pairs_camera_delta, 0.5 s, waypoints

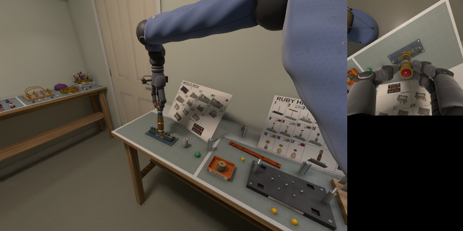R -76 -56 740, 1 88 47, -38 -43 82, 30, tips 0 -27 176, 15 26 178, -15 26 178. Base. Head 2 28. Camera 1364, 0 -88 -47

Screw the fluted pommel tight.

position x=+1 y=+0 z=+1 rotation rx=-0.2 ry=-44.0 rz=-23.4 grip=+15 thumb thumb_x=+0 thumb_y=-8 thumb_z=+0 index index_x=+0 index_y=+8 index_z=+0 middle middle_x=+0 middle_y=+8 middle_z=+0
